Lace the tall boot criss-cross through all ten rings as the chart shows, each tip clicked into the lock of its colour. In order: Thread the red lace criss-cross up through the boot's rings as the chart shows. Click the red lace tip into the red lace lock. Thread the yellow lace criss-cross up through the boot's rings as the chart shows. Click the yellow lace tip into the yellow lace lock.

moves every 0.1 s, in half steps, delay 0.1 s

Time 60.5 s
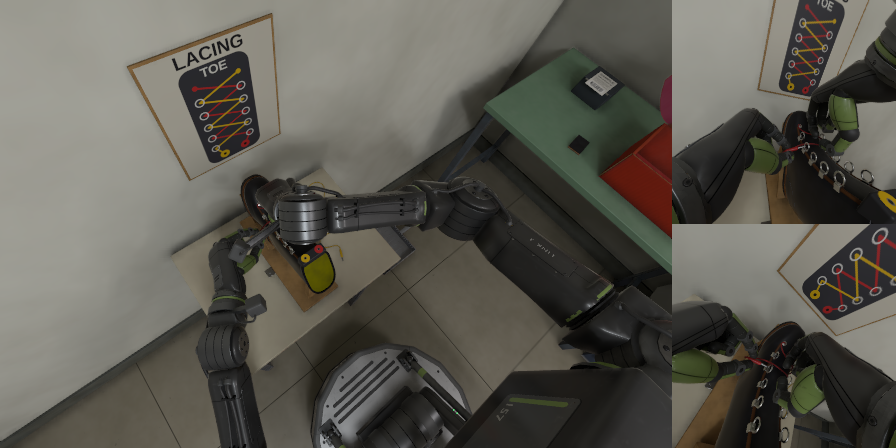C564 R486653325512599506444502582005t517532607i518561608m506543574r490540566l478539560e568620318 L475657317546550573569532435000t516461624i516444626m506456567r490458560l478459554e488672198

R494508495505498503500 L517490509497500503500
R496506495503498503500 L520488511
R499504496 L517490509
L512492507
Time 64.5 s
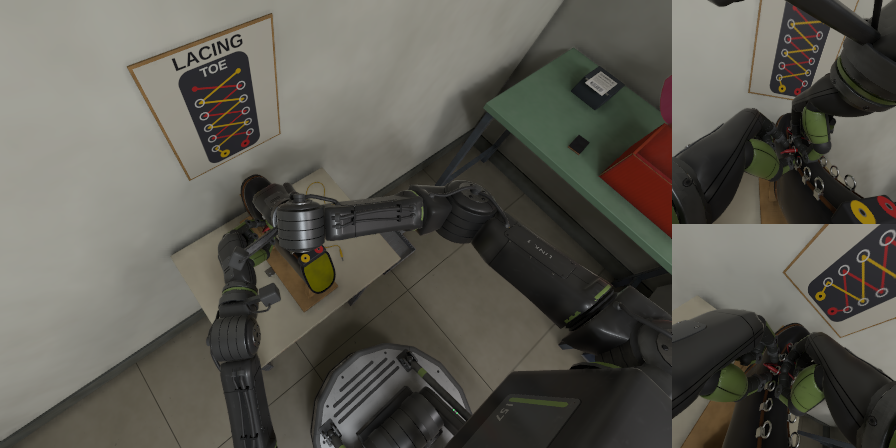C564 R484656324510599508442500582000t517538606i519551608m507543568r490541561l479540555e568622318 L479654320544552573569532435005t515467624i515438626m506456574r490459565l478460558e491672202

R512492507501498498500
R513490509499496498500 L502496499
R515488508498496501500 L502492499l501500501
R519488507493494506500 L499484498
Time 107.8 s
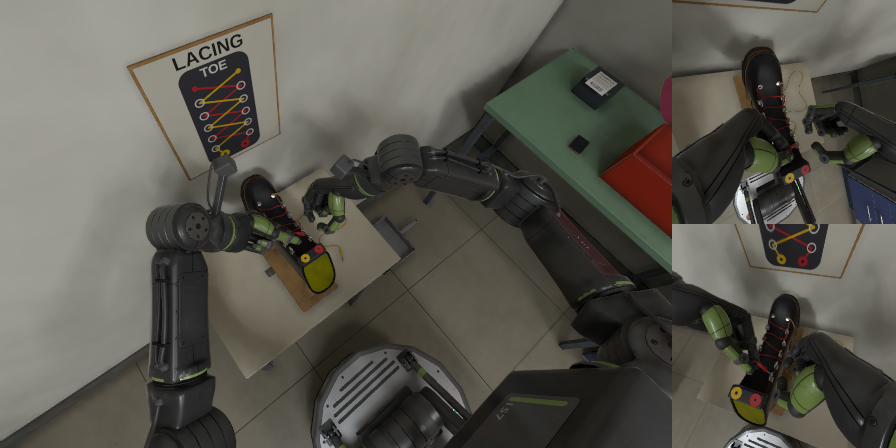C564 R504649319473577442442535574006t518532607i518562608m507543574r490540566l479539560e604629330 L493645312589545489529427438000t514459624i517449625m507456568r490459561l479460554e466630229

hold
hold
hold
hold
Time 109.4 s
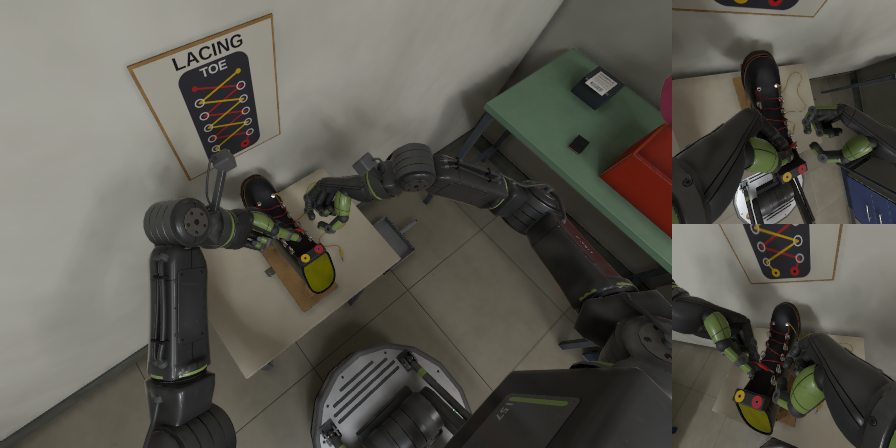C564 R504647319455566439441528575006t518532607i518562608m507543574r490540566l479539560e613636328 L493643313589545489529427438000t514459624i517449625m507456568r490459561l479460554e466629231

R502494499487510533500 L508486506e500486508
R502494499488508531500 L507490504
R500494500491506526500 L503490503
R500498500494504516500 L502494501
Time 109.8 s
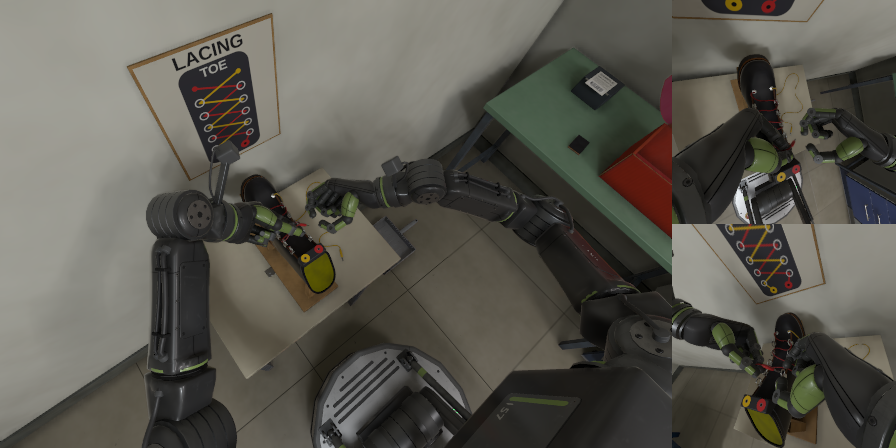C564 R503645320437546438440521577006t518532607i518562608m507543574r490540566l479539560e622643324 L494641315589545489529427438000t514459624i517449625m507456568r490459561l479460554e466627232

L502496499
R501498498499502502500
hold
hold
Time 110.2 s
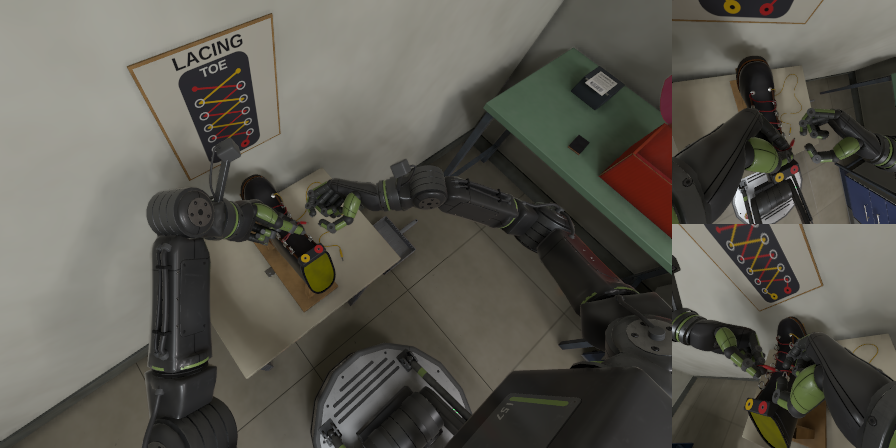C564 R503645320432540438440518578006t518532607i518562608m507543574r490540566l479539560e624645322 L495640315589545489529427438000t514459624i517449625m507456568r490459561l479460554e466626232

R499498498
hold
hold
hold
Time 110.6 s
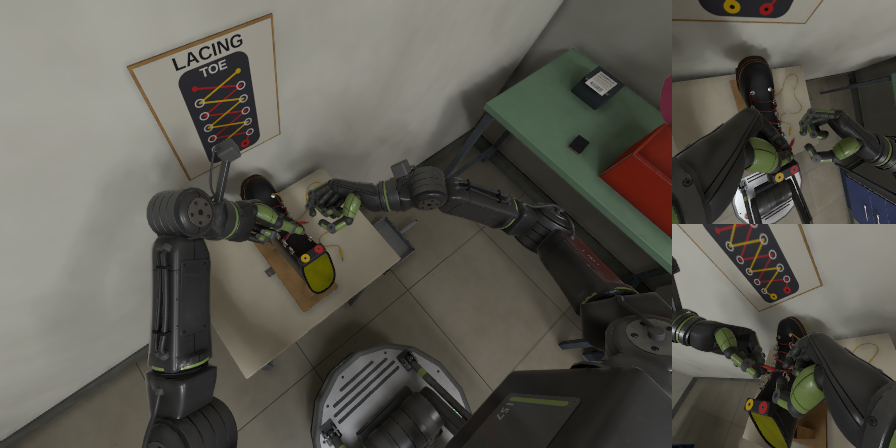C564 R503645320432539438440518578006t518532607i518562608m507543574r490540566l479539560e624646322 L495640315589545489529427438000t514459624i517449625m507456568r490459561l479460554e466626232

hold
hold
hold
hold
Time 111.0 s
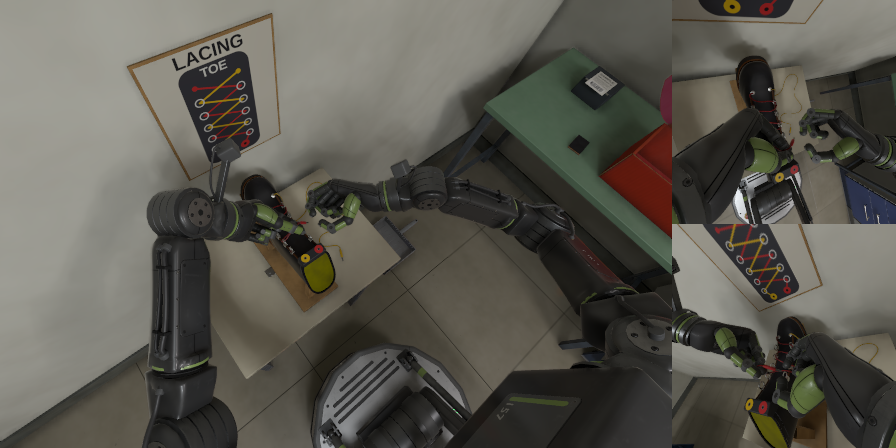C564 R503645320432539438440518578006t518532607i518562608m507543574r490540566l479539560e624646322 L495640315589545489529427438000t514459624i517449625m507456568r490459561l479460554e466626232

hold
hold
hold
hold
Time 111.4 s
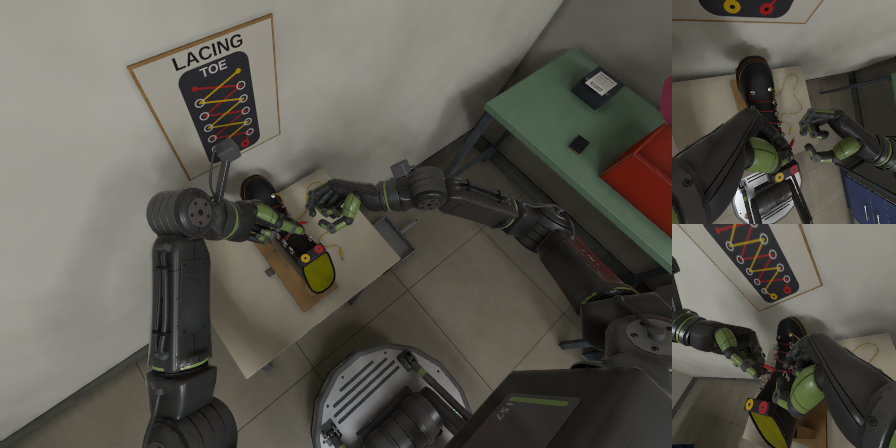C564 R503645320432539438440518578006t518532607i518562608m507543574r490540566l479539560e624646322 L495640315589545489529427438000t514459624i517449625m507456568r490459561l479460554e466626232

hold
hold
R497498497502498501500
R493500496503496503500
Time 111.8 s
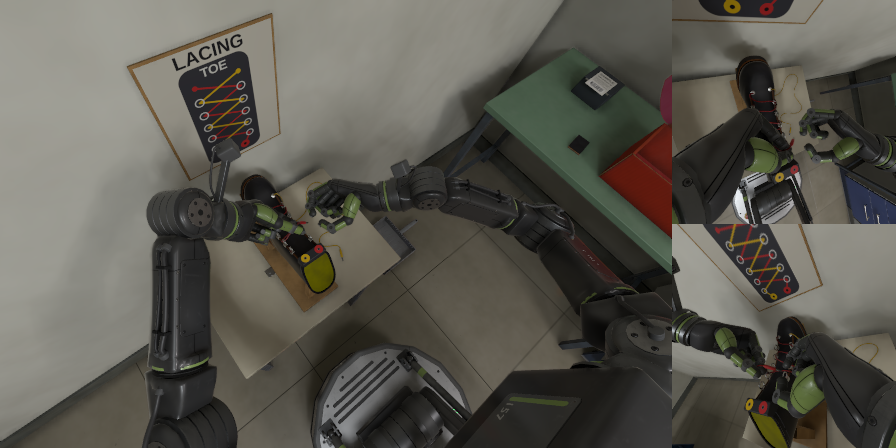C564 R503645320432539438440518578006t518532607i518562608m507543574r490540566l479539560e624646322 L495640315589545489529427438000t514459624i517449625m507456568r490459561l479460554e466626232

R489502497504494505500
R486504496507492508500
R484504494509492508500
R484504496507492508500
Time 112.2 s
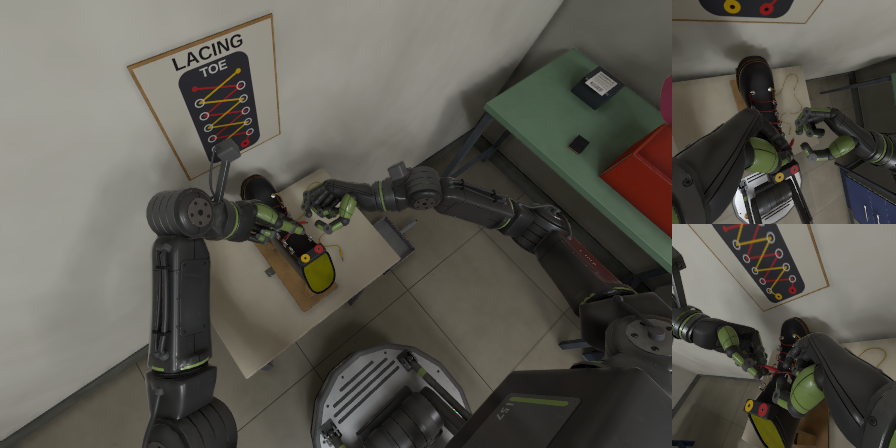C564 R501646319433539437436513576006t518532607i518562608m507543574r490540566l479539560e622646322 L495640315589545489529427438000t514459624i517449625m507456568r490459561l479460554e466626232

R489500497506494507500
R493500496503496503500
hold
hold
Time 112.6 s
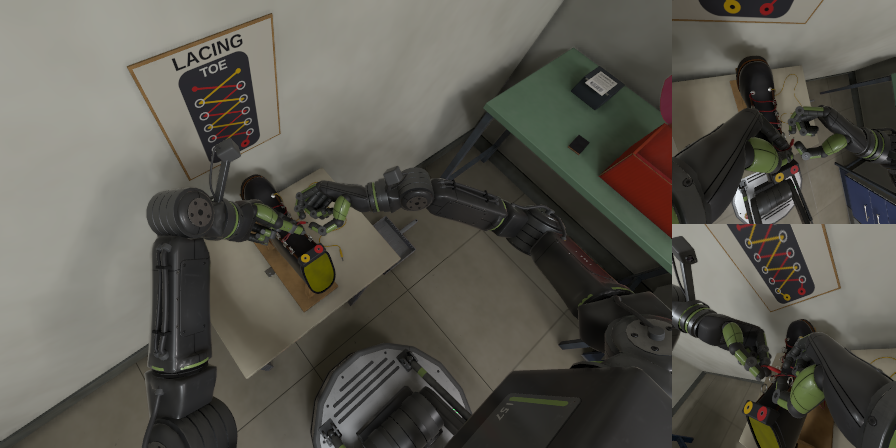C564 R498647319434539435432507573006t518532607i518562608m507543574r490540566l479539560e620647322 L495640315589545489529427438000t514459624i517449625m507456568r490459561l479460554e466626232

hold
Rt500505500i500495500
hold
Ri501495500
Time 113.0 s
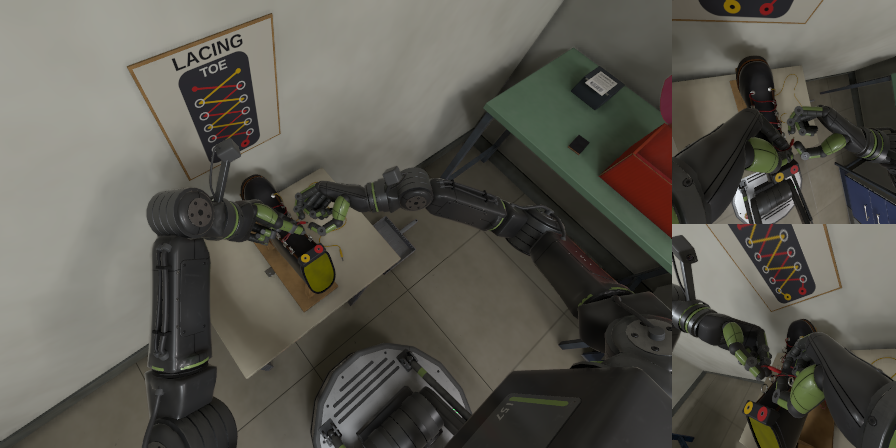C564 R498647319434539435432507573004t518533607i518561608m507543574r490540566l479539560e620647322 L495640315589545489529427438000t514459624i517449625m507456568r490459561l479460554e466626232

Ri501495500
Ri501495500
Rt500496500i500495500
Rt500500499i500498499r500500499l500500499
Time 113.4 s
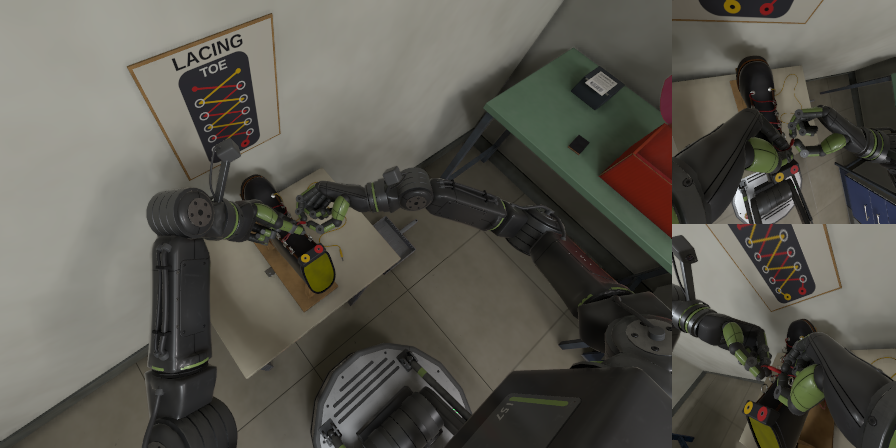C564 R498647319434539435432507573000t518537607i519554608m507543574r490540566l479539560e620647322 L495640315589545489529427438000t514459624i517449625m507456568r490459561l479460554e466626232

Rt500503500i500498500l500499500
Rr499500500
Rt500504500i500499500
Rt500500499
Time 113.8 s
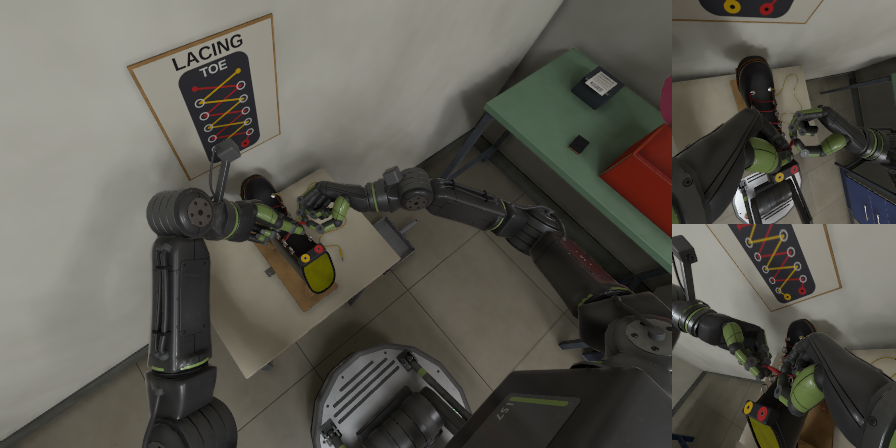C564 R498647319434539435432507573000t518538607i519552608m507543574r490540566l479539560e620647322 L495640315589545489529427438000t514459624i517449625m507456568r490459561l479460554e466626232

Rt500502498i501496497m500500498r500500499l500501499
Ri501497498m500500497r500500497l501500498
Rm500500497l501500497
Rm500500497r500500497l501500497
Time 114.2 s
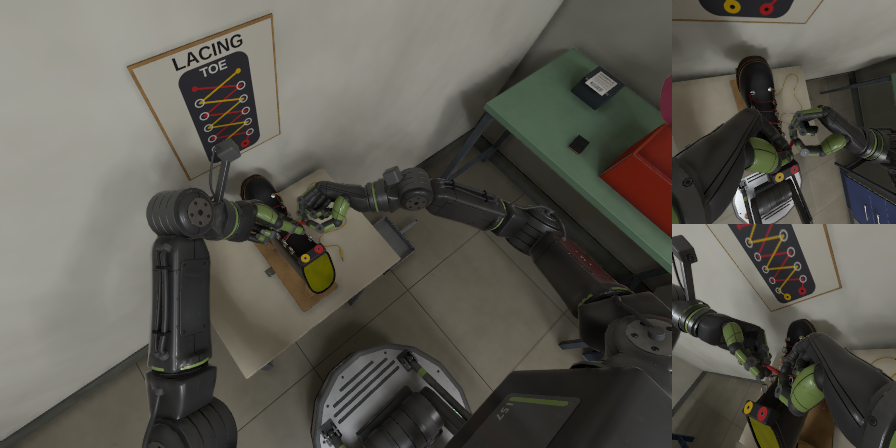C564 R498647319434539435432507573000t517538606i519551608m507543573r490540565l479539559e620647322 L495640315589545489529427438000t514459624i517449625m507456568r490459561l479460554e466626232

Rm500500497
Rr500501498
Rl500501499 Lt501495499i501503499m500500501l500500501
Lt501501500i500498500m500500503r500500502l500500502
Lt500506500i498489501m499500506r500502503l500500503
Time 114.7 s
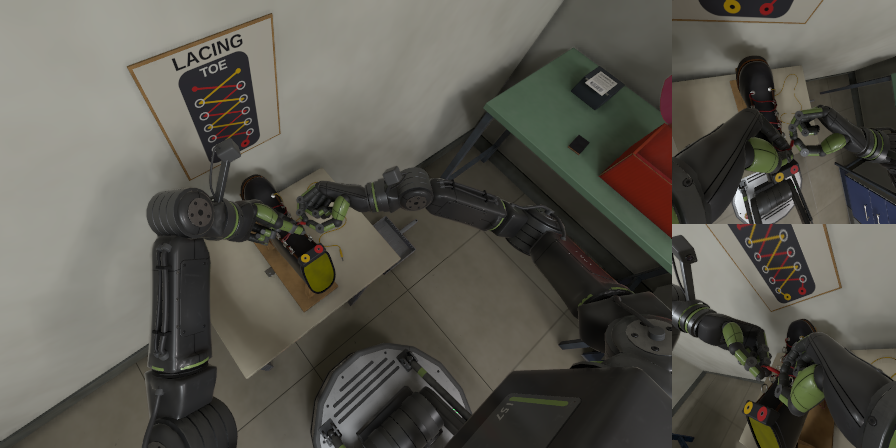C564 R498647319434539435432507573000t517538606i520551608m507543569r490541561l479539556e620647322 L495640315589545489529427438000t514459625i517449626m507456568r490459561l479460555e466626232

Lt501508500i499490500r500502503l500500502
Li499493500r500501503l500500502
hold
hold
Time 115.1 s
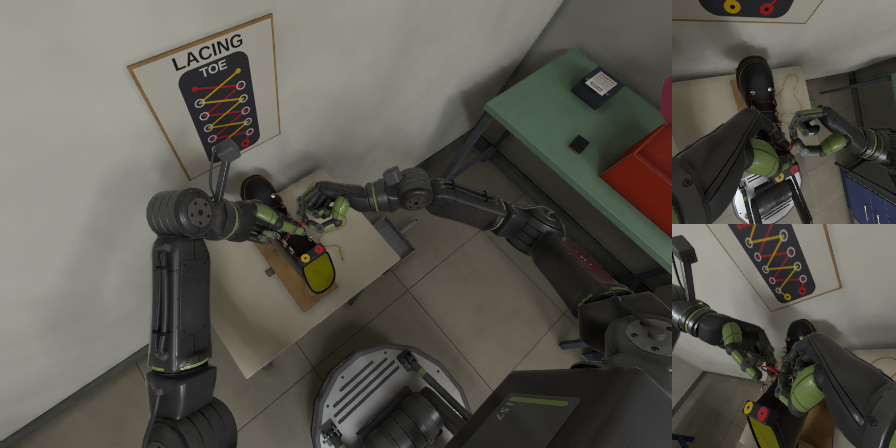C564 R498647319434539435432507573000t517538606i520551608m507543569r490541561l479540555e620647322 L495640315589545489529427438003t515466625i516440626m506456574r490461564l478460558e466626232

Lr500499501l500501501
hold
hold
Ll501501501
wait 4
R501498498502500499500 L499496498
R502496499505500494500 L499494498
R502494499507500488500 L497490497
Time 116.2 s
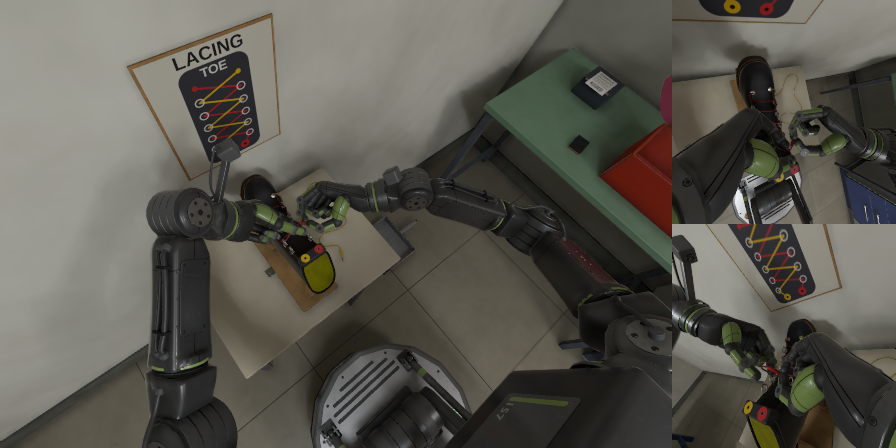C564 R498647319434539435432507573000t517538606i520551608m507543569r490541561l479540555e620647322 L495640315589545489529427438005t515467625i516440626m506456574r490460566l479461560e466626232

R502494499509498481500 L493488498501500504500
R502492499511498474500 L491488498503498510500
R502490501515498468500 L494494502503496518500
R504490501517498466500 L499498504505494524500
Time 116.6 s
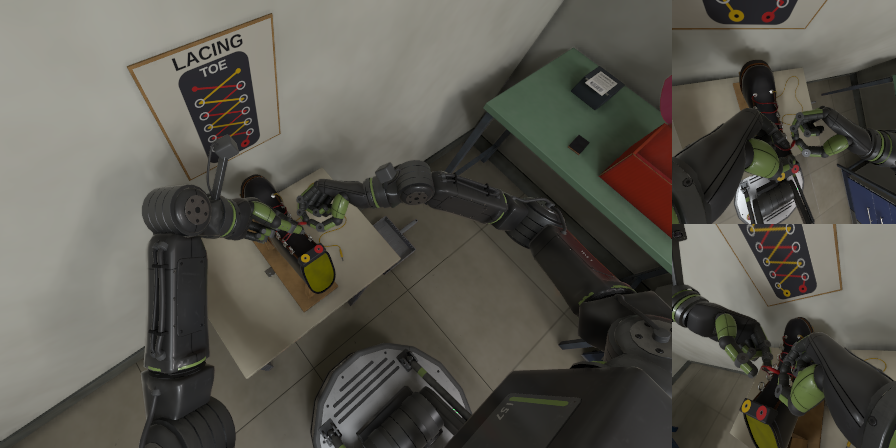C564 R499646319441552438433512573000t517538606i520551608m507543569r490541561l479540555e617642325 L493638315587548490532429438005t515467625i516440626m506456574r490460566l479461560e466625232

R505490503517498466500 L502500506505494524500
R504490501517498466500 L502502506504494520500
R502490499517498466500 L501502504502496514500
R502490499517498466500 L501500502502498508500
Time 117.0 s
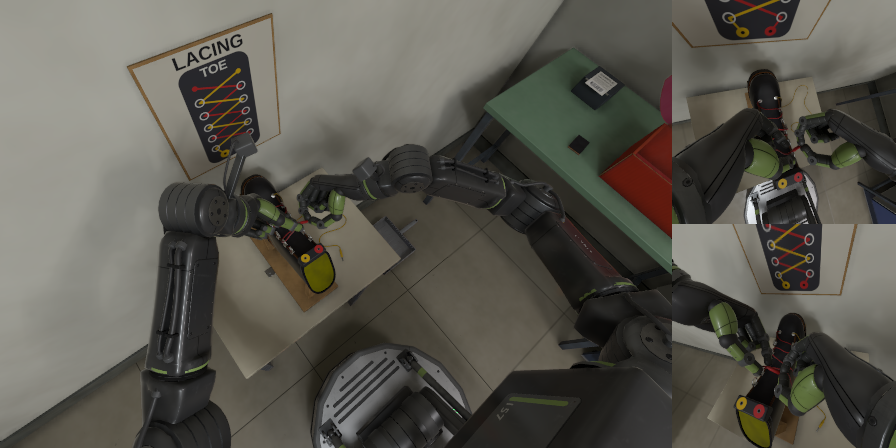C564 R500646320458572444436520574000t517538606i520551608m507543569r490541561l479540555e609633329 L493639317579561495546437437005t515467625i516440626m506456574r490460566l479461560e465623232

R502492499516498464500 L502500499501498504500
R502492499516498464500
R502492499515498466500
R502492499514498469500
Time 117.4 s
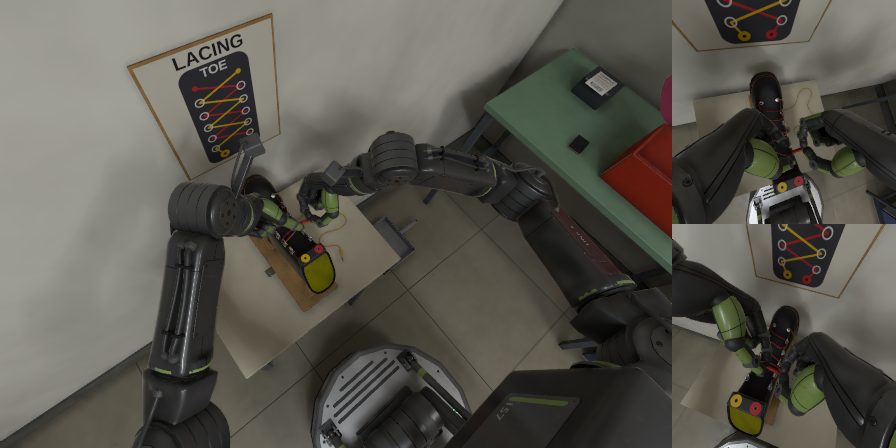C564 R501645321480586454441527576000t517538606i520551608m507543569r490541561l479540555e598623331 L493640317576564497549439438005t515468625i516440626m506456574r490460566l479461560e465623232

R502494499513498473500
R502496499511498480500
R502496499507498488500
hold
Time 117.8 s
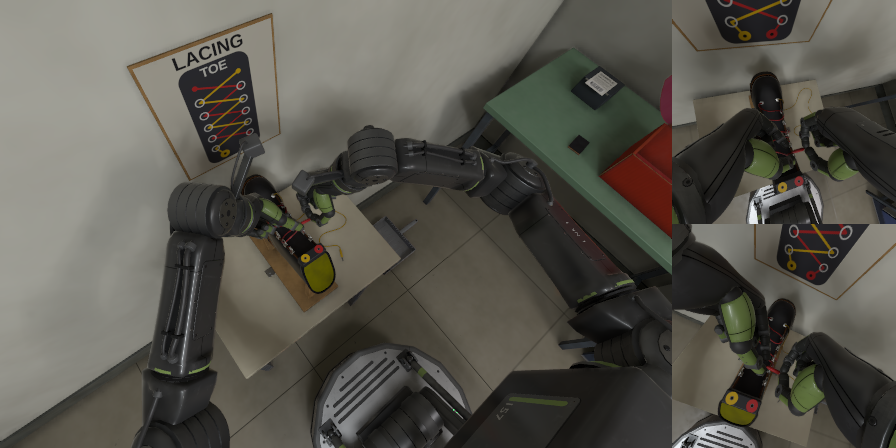C564 R502645321498592462446531578000t517538606i520551608m507543569r490541561l479540555e590617330 L493640317576564497549439438005t515468625i516440626m506456574r490460566l479461560e465623232

hold
hold
L504498501
L509500502499502502500
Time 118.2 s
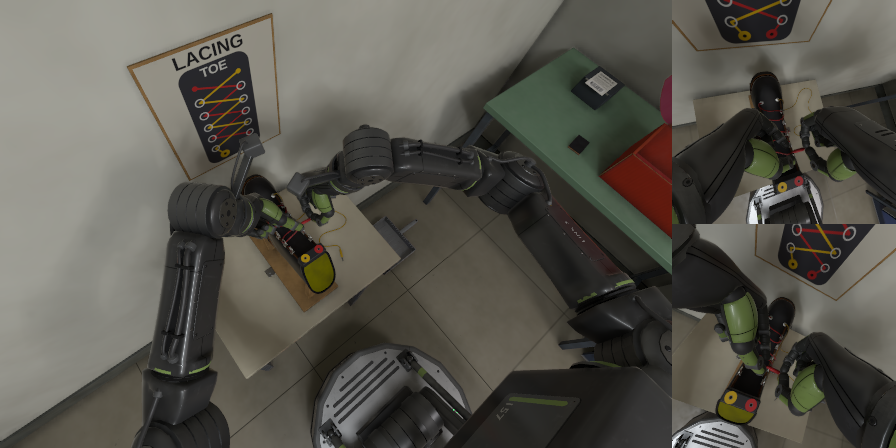C564 R502644321501593463446532578000t517538606i520551608m507543569r490541561l479540555e588616330 L493640317576564497549439438005t515468625i516440626m506456574r490460566l479461560e465623232

L516500504497502505500
L518500505495500506500
L514500504
L507500502
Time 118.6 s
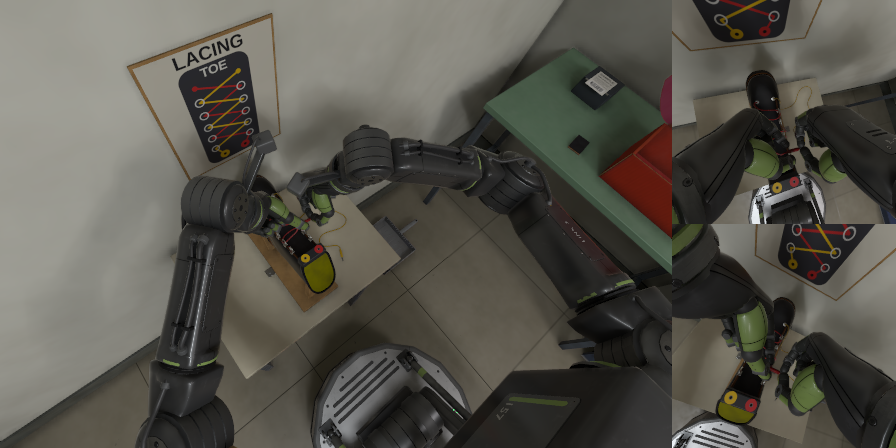C564 R502644321501593463446532578000t517538606i520551608m507543569r490541561l479540555e588616330 L496640319575566495550439439005t515468625i516440626m506456574r490460566l479461560e466622234

hold
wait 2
Lt500494500i501506500
hold
Lt500494500i501507500
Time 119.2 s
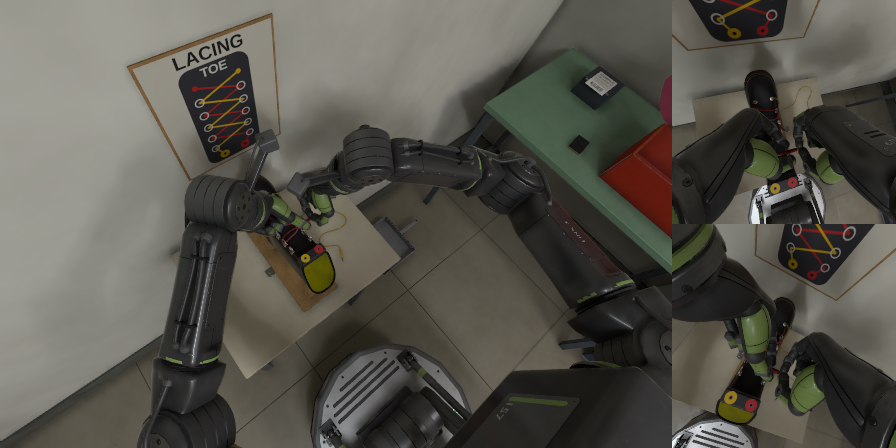C564 R502644321501593463446532578000t517538606i520551608m507543569r490541561l479540555e589616330 L496641319575566495550439439003t515467625i516440626m506456574r490460566l479461560e466622234

Lt499494499i500506499
Lt500497499i500503499l500500499
Lm500500499r500500499l500499498
Lm501500498r500500498
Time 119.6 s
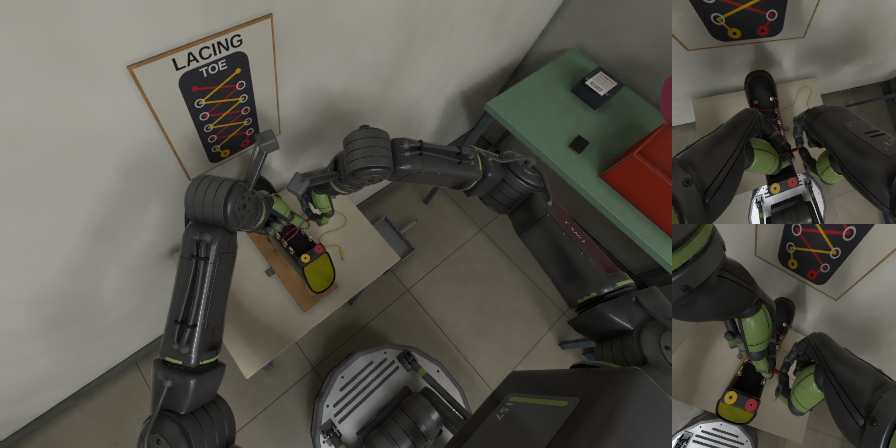C564 R502644321501593463446532578000t517538606i520551608m507543569r490541561l479540555e589616330 L496641319575566495550439439000t515463625i516445626m506456574r490460566l479461560e466622234

hold
hold
Rt501501500i500498499 Lt500495498i501505498m500500498r500499498l500500499
Rt500499500i500499500 Lm500500497l500500498
Rt500498500i500502500 Lt500494498i501506498r500500497l500500498
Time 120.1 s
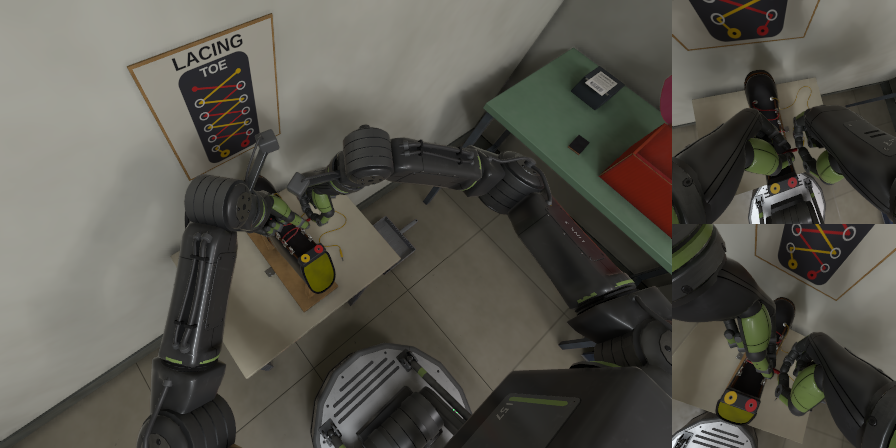C564 R502644321501593463446532578000t517538606i520551608m507543569r490541561l479540555e588616330 L496641319575566495550439439000t515463625i516445626m507456572r490460564l479460558e466622234

Rt500496500i500505500 Lm500500497r500499497l500499498
Rt500493500i499511500m500500501r500500501l500500501
Rt500495500i499509500m500500503r500500502l500500502
Rt500498500m500500504
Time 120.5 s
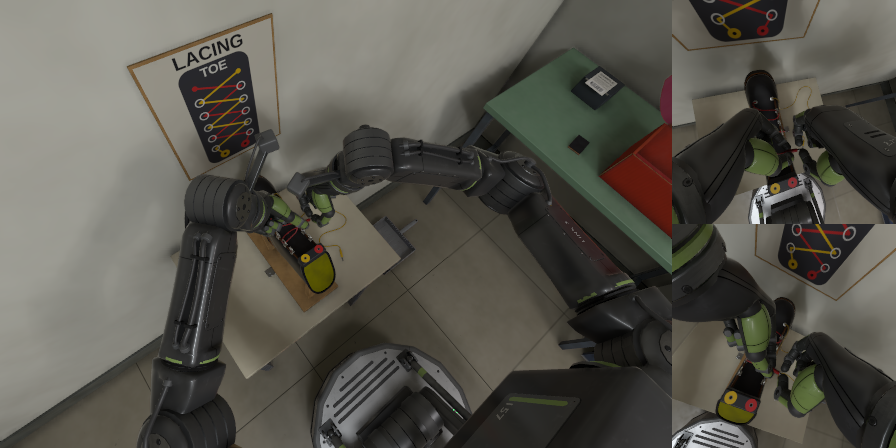C564 R502644321501593463446532578000t518534606i519556608m507543569r490541561l479540555e588616330 L496641319575566495550439439000t515462624i516445626m507456568r490459560l478459555e466622234

Rm500500504r500500502l500500502
Ri499500500r500500502
Rr500500502
R502498499r500500502l500500501
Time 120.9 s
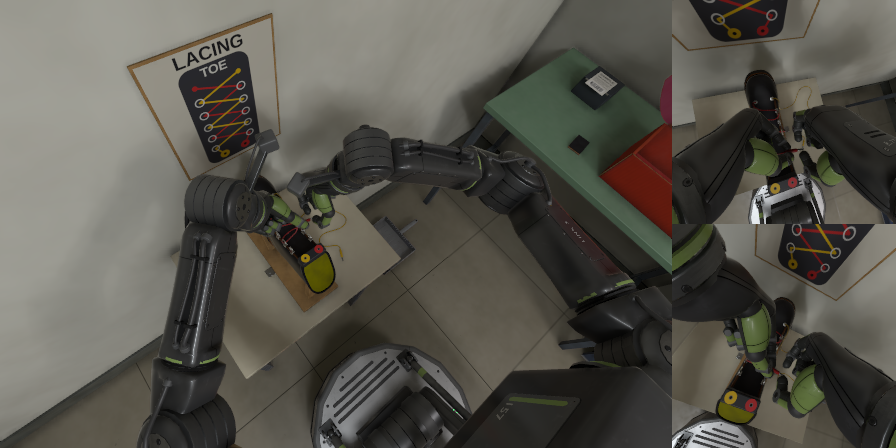C564 R502644321501593463446532578005t518532606i518562608m507543573r490541564l478540558e589616330 L496641319575566495550439439000t515462624i516445626m507456568r490458560l478459555e466622234

R504498501
R506500500m499500501 L501498496499502502500
R508504500497502503500l501499501 L498500494495502504500
R510508499492502509500 L497504490490502507500
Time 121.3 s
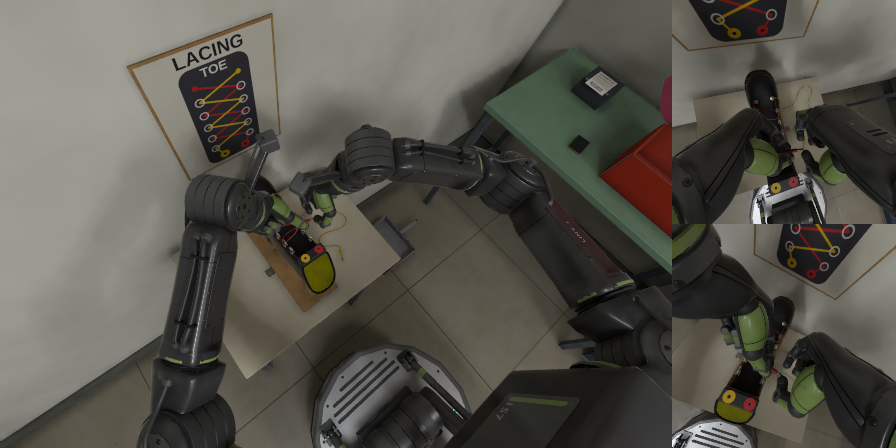C564 R503645322500593462446532578005t518532606i518562608m506543574r490541566l478540559e589616330 L496641318574567494550439439000t515462624i516445626m507456568r490458560l478459555e466622234

R511514497486504515500 L493508485483504512500
R512522492481504520500 L492510480479506513500
R510528484478506523500e551542501 L492512480477506513500
R507526483476506524500 L494514481483504512500
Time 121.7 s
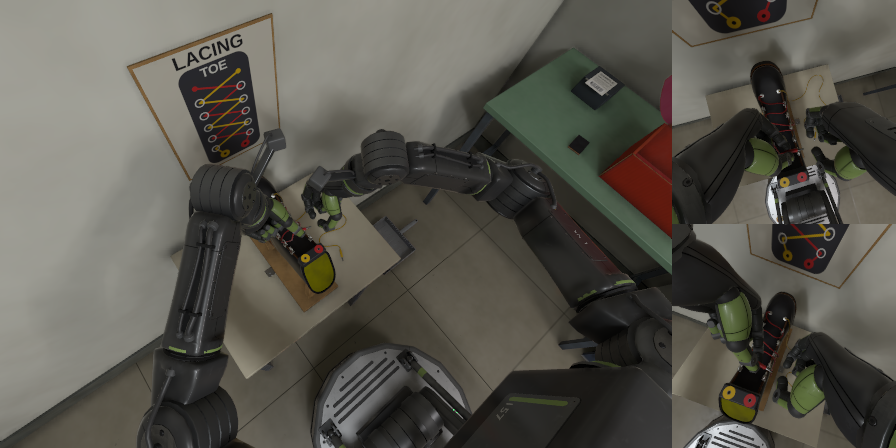C564 R505649320488587452444534576005t518532606i518562608m506543574r490541566l479539560e596622331 L494643315568571482554435446000t515462624i516445626m507456568r490458560l478459555e467619237

R504522486479504521500 L497512484490504507500
R503516489484504515500 L498510488493502504500
R502510493491502511500 L500506492t502494499l501500499
R501504496495500506500 L501502496
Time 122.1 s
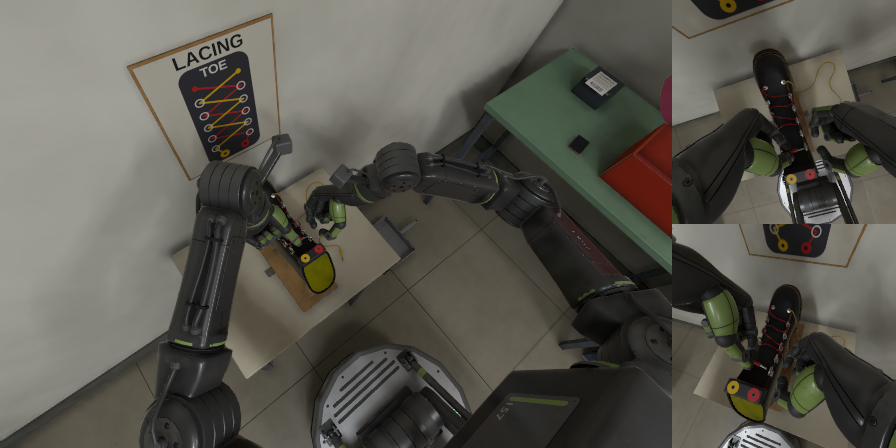C564 R505653317475577441442537573005t518532606i518562608m506543574r490541566l479539560e605630330 L493646312564573475556434450000t515462624i516445626m507456568r490458560l478459555e468618238

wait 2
R501498498
hold
R499498498 L502498499
R496498495498500499500 L504500501501496502500
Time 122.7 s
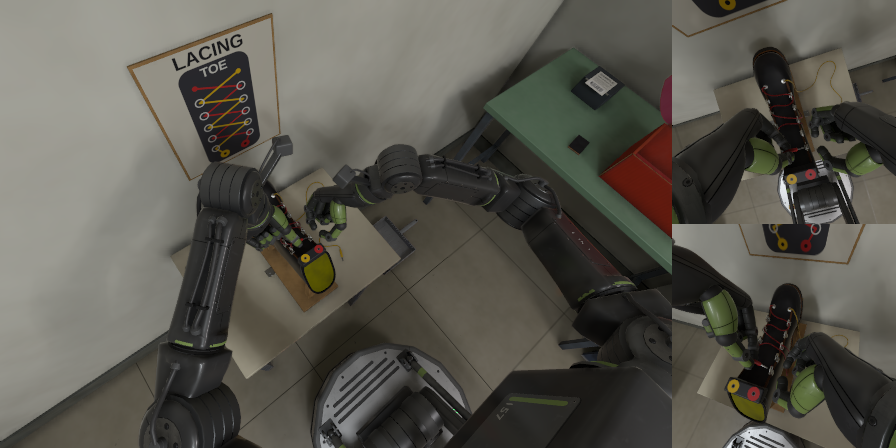C564 R505653317474576440442537572005t518532606i518562608m506543574r490541566l479539560e606631330 L493646312564573475556434450000t516462625i516445626m507456568r490458560l479459554e468618238

R493498492495498497500 L511500503501496504500
R493500490495498497500 L516502506499496504500
R493500492497498497500 L519504507
R496498495 L517506507
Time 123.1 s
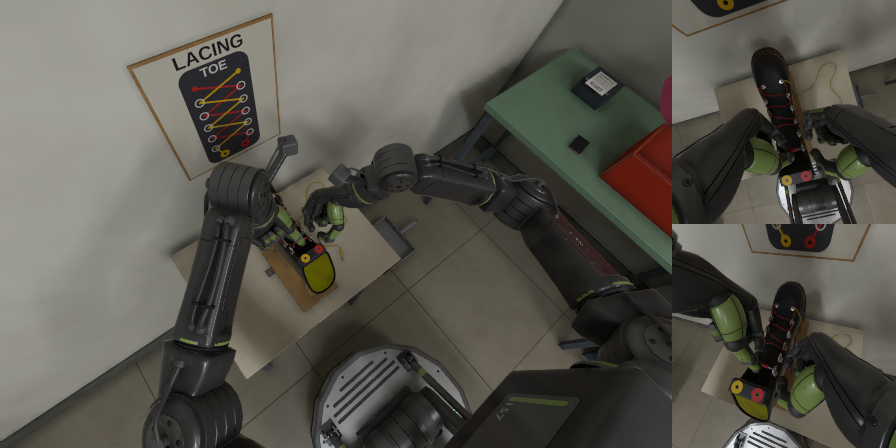C564 R504654316476574438441540571005t518532606i518562608m506543574r490541566l479539560e604631329 L495647313563574477559435452000t516462625i516445626m507456568r490458560l479459554e469618239

R499498496498500499500 L514504506
L509500503
R499498498500500500500
hold
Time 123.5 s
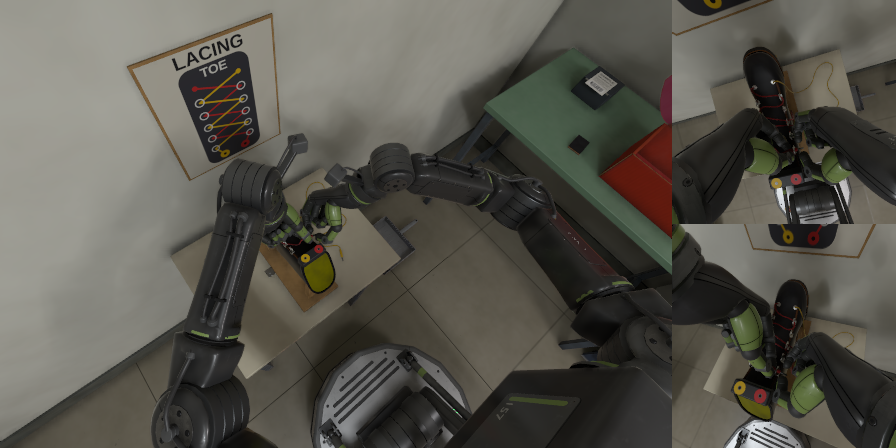C564 R504654315477574436442542570005t518532606i518562608m506543574r490541566l479539560e603631329 L498648314563574477559435452000t516462625i516445626m507456568r490458560l479459554e470619241

L499498498
hold
R501498498
Rt500505500i501495500
L501498498
Ri501495500
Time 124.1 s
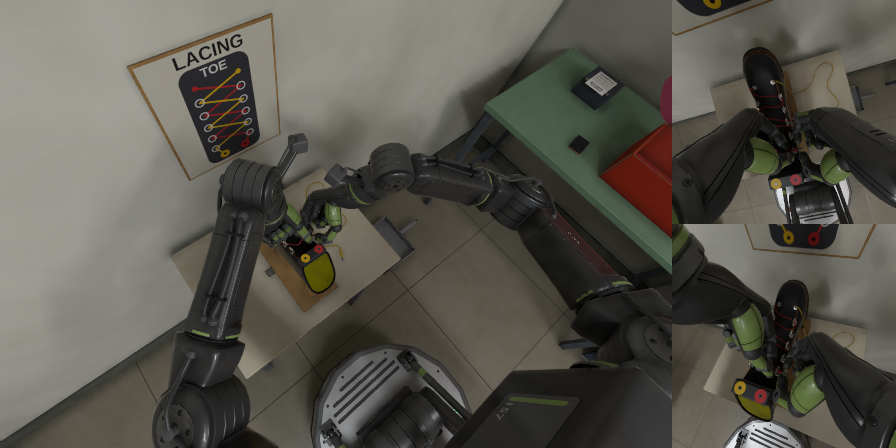C564 R503654315477574437442541570002t518534606i518560608m506543574r490541566l479539560e603631329 L498648315563574477559435452000t516462625i516445626m507456568r490458560l479459554e470619241

Ri500495500
Ri500495500
Rt500496500i500495499
Rt500499499i500497498m500500499
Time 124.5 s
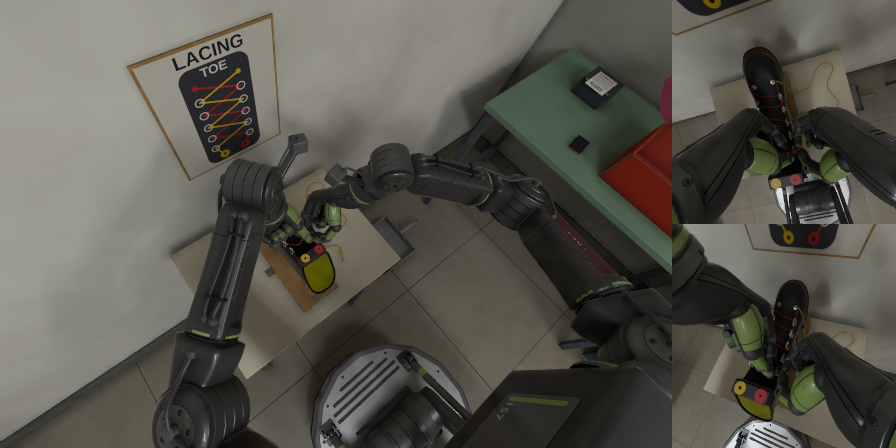C564 R503654315477574437442542570000t518537606i519554608m506543574r490541566l479539560e603631329 L498648314563574477559435452000t516462625i516445626m507456568r490458560l479459554e470619241

Rt500503500i500497499m500501500 Lt500495498
Rt500504500i500498500
Rt500504501
Rt500499500i500499499
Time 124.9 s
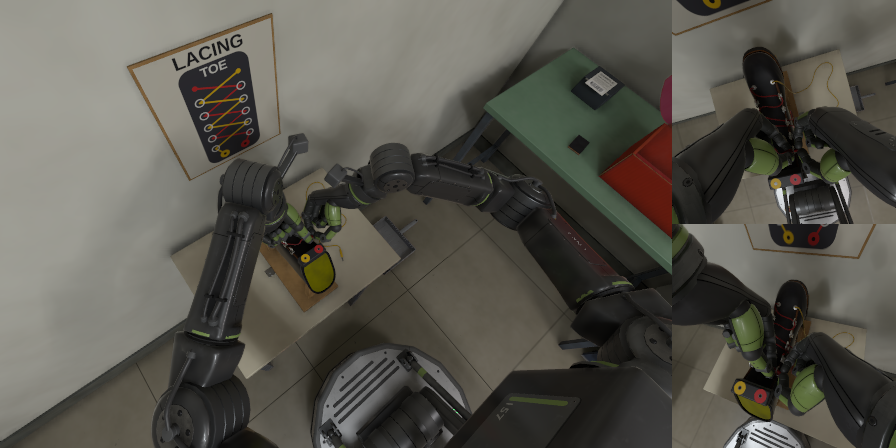C564 R504654315477574437442542570000t518538606i519552608m506544574r490541566l479539560e603631329 L498648314563574477559435452000t515462624i516445626m507456568r490458560l479459554e470619241

Rt501502498i501497497m500500498r500500498l500500498
Rm500500497r500500497
Rt500503498i501496498m500500497l501500497
Rt500502499m500500497r500500497
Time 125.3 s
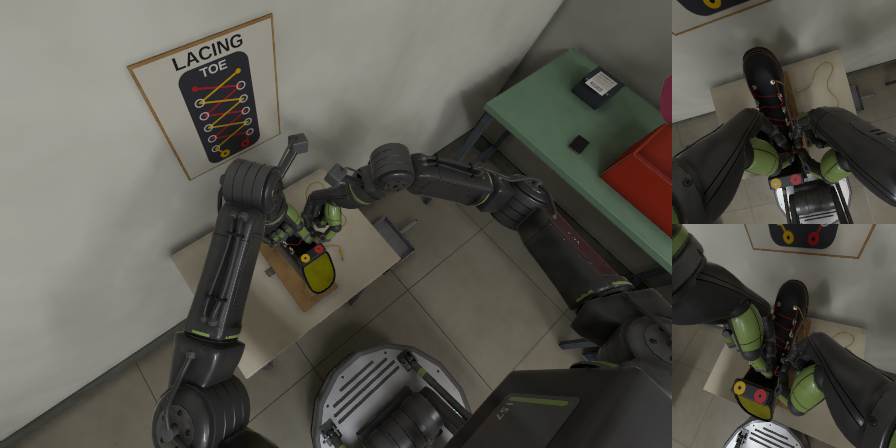C564 R504654315477574437442542570000t518538606i519552607m506544572r490541564l479539558e603631329 L498648314563574477559435452000t515462624i516445626m507456568r490458560l479459554e470619241

Rt500502500i500497499m500500497r500500497l501501498 Lt500497499i500503499
Rl500501498 Lt500499500i500499500
Rr500501498 Lt500502500i500498500
Rt500502499r500501499 Lt500504500i499496500
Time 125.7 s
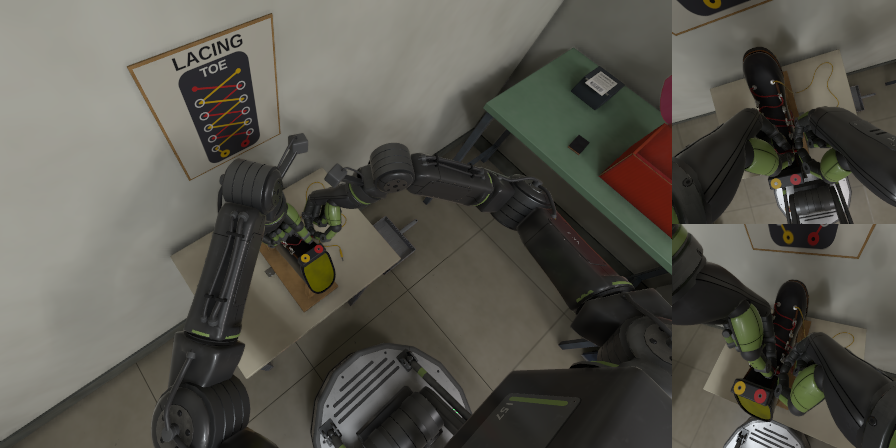C564 R504654315477574437442542570000t518538606i519551608m506544568r490541561l479540555e603631329 L498648314563574477559435452000t515463624i516444626m507456568r490458560l479459554e470619241

Lt500506500i499494500m500500502r500501502l500501501
Lt500504500m500501503r500500502l500501502
Li500497500m500501504r500500503l500501504
Lm500501503r500500503l500501504
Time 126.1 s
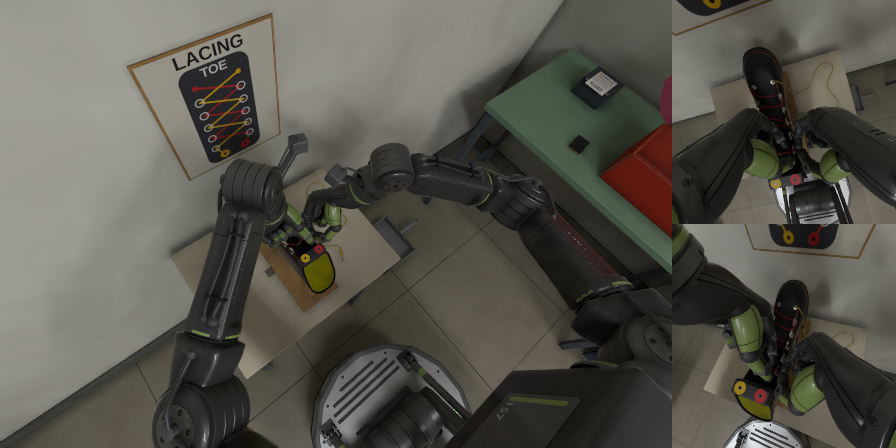C564 R503654315477574437442542570000t518538606i519551608m506544568r490541560l479540555e603631329 L498648314563574477559435452005t515468624i516440625m507457570r490459562l479460556e470619241

Li500498500m500500502
Lm500500502r500500502
Li499498500r500500502
Li499498500m499499502r500501501
Rm500500499 Lr500501501
R502500499
R507502502 Li499498501
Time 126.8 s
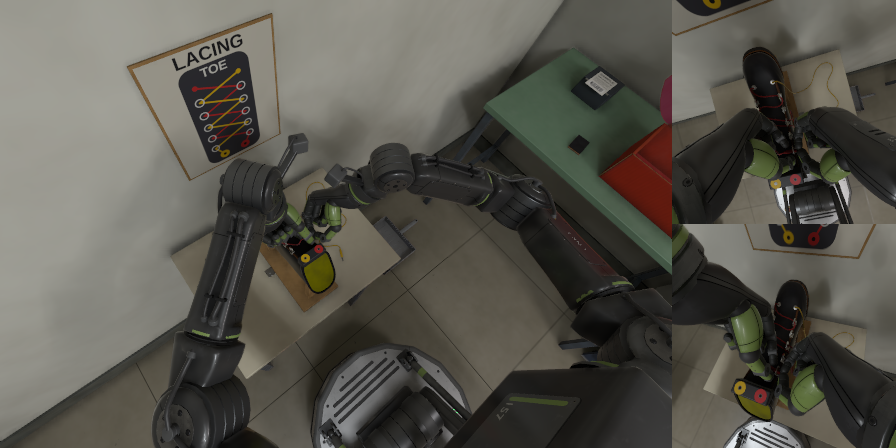C564 R504654315477574437442542570000t518538606i519551608m506544568r490541560l479540555e603631329 L498648315563574477559435452005t515468624i515439625m506456574r490460566l478461559e470619241

R514504504t500503499r500500499l500500499
R521504508502500499500 L499496498
R526504511506500500500m500500499 L498492499e496484501
R529502514514500498500i501497498 L496484499e494476500
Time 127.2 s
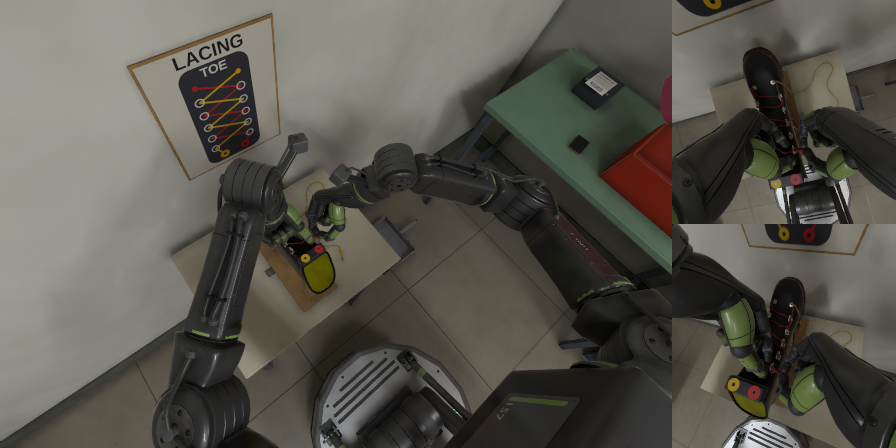C564 R506655316477574437442541570000t518538606i519551608m506544567r490541560l478540554e606632329 L498648315563574477559435452006t515468624i515439626m506456575r490460566l479461559e470618241

R532496517522502496500 L494476502i500501500e496474501
R537490518527504494500r500501499 L496470501504500501500e496478501
R537486520534504494500t500503498m500500499l500501499 L496466501508502500500e496484499
R540484521536502493500i500496497 L498464499512504498500e491490490
